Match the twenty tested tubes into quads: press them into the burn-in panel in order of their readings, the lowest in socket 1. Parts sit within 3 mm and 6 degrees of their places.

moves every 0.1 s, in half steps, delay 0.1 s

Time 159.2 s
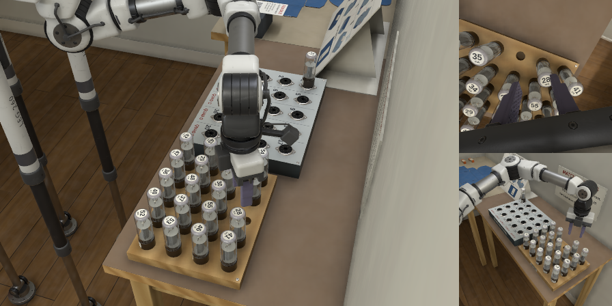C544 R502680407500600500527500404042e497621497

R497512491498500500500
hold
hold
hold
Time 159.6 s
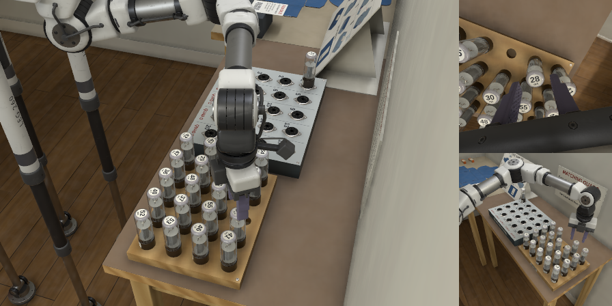C544 R500684404500600500528500404042e497623494

R500518502
R498538502
R498556502
R500560500
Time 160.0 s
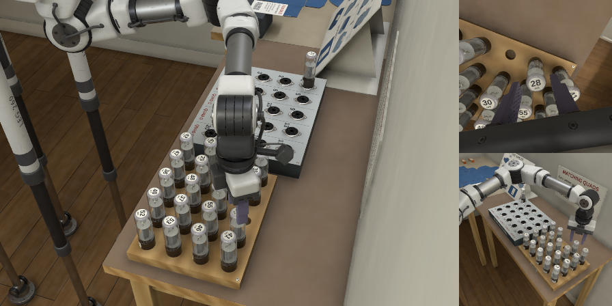C544 R500688405500600500528500404042e497625495

R500558500
R500550500500500500479
R500532500
R500514500
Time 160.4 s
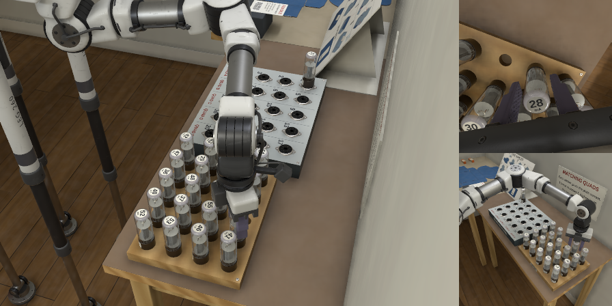C544 R500699404500600500528500404042e498630494

hold
hold
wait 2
R500480500
R500454500
